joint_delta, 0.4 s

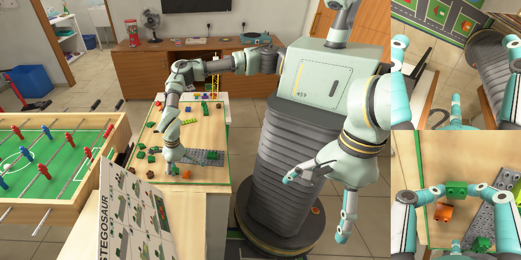R joints 82 53 -100 88 -120 88 -2, 504 -361 29, 0 0 -100, -98 -22 0, 92, tips 0 -24 145, 21 13 146, -98 56 127. L joints 112 26 -98 81 -110 117 -74, 530 137 305, 0 0 -100, 0 -100 0, 142, tips 0 82 147, 71 -41 147, -71 -41 147. Torso joints 336. Base. Camera 894 92 708, -59 -51 -62, -62 78 -5

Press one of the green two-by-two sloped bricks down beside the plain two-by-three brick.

R537508499518503538488485t500506498i494492497m500500500 B500500500
